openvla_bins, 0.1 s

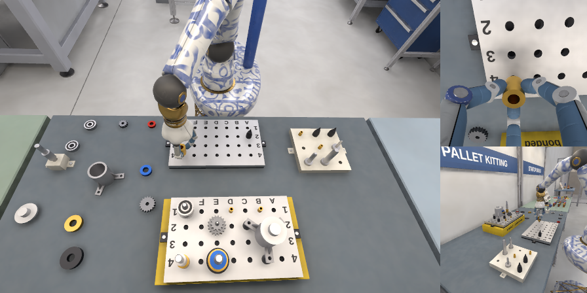R -127 6 690, -6 51 86, 85 47 -23, 22, tips 0 -18 146, 16 9 147, -17 10 146. Base. Camera 1525, 5 -53 -85

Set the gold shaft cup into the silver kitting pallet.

128 128 129 128 128 128 13 128 128 128 128 128 128 128 128 128 128 128 128
